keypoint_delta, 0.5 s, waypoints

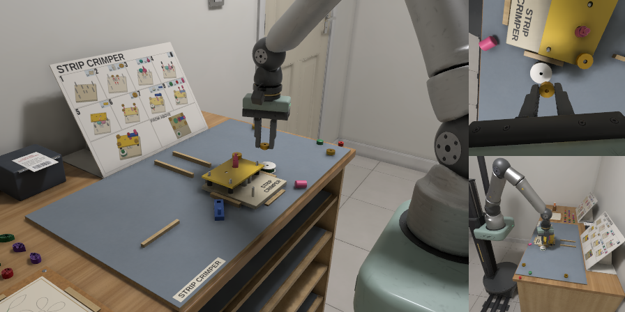R 83 404 938, 0 100 0, -97 0 24, 24. Base. Camera 486, 1 43 90, 100 -1 0

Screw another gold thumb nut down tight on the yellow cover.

R479499444479500518523500485 B500500500
